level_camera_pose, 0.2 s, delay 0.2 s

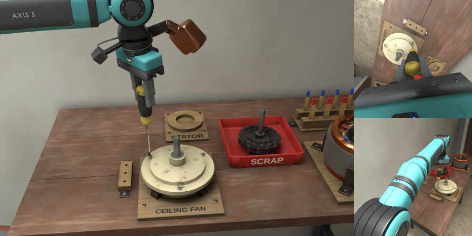R -85 408 733, 5 100 4, -66 0 75, 31. Camera 639, -1 53 84, 100 3 0
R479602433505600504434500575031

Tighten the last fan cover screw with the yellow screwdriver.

R478602433506600498530501595022
